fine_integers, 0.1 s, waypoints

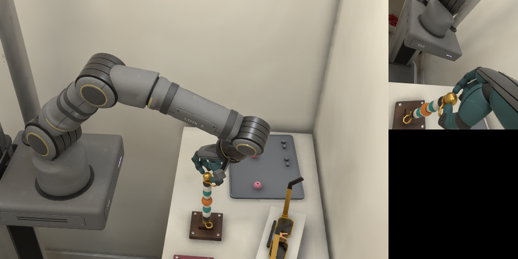R 429 -64 999, 0 0 -100, -72 70 0, 13, tips 14 21 91, 14 57 92, 6 37 62. Base. Camera 455 -868 1824, -6 76 -65, 100 7 0
42867,-6354,99861,12257,-28902,30,1291,1403,2142,9077,1441,5695,9171,565,3691,6236,0,0,0

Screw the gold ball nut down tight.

42863,-6357,99824,12116,-28969,-6,845,1455,2345,9077,1444,5230,9173,566,3691,6192,26,0,0
